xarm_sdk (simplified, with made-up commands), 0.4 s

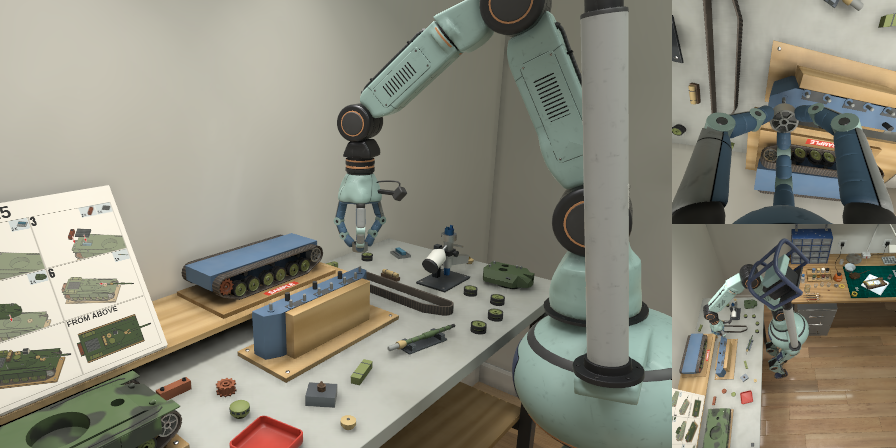R 409 41 168, -1 0 -100, 45 89 0, 27, tips 0 -22 146, 19 11 145, -18 10 146. Base. Camera -151 973 530, 53 -80 -28, -83 -55 0
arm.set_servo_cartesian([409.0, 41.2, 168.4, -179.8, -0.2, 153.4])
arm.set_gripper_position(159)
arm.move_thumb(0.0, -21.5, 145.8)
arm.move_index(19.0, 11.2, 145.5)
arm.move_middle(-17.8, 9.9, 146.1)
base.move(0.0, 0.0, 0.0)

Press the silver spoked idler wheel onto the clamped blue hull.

arm.set_servo_cartesian([408.5, 40.8, 133.2, -179.8, -0.3, 153.4])
arm.set_gripper_position(70)
arm.move_thumb(0.0, -10.2, 140.8)
arm.move_index(5.1, 3.0, 138.4)
arm.move_middle(-3.3, 1.1, 138.8)
base.move(-0.2, 0.0, 0.0)
